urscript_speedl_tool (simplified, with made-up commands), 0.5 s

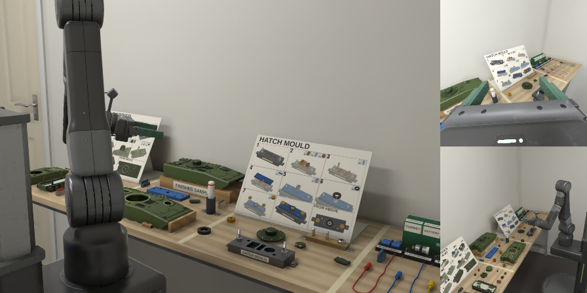R -185 262 1325, 94 21 26, 28 -3 -96, 110. Base. Camera 593, 1 22 97, 100 -2 0

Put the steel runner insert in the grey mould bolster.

speedl(in_tool([0.094, -0.072, 0.096, -0.35, -0.55, 0.05]), a=5)
rq_move(0)
set_base([0.000, 0.000, 0.000])
